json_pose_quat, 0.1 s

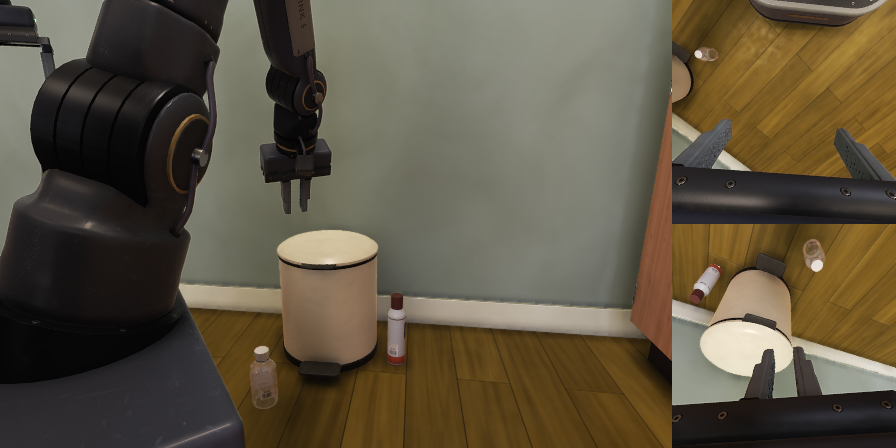R 333 -470 430, 44 -14 -89, 20 98 -5, 19. L 441 -64 622, 0 0 -100, 0 100 0, 110. Camera -346 -179 588, 85 -47 -26, -49 -87 -2
{"right": {"position": [0.333, -0.470, 0.430], "rotation": [0.232, 0.093, 0.967, -0.051], "gripper": 0.019}, "left": {"position": [0.441, -0.064, 0.622], "rotation": [0.000, 0.001, -1.000, -0.001], "gripper": 0.110}}

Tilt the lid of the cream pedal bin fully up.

{"right": {"position": [0.332, -0.473, 0.421], "rotation": [0.244, 0.099, 0.963, -0.056]}}
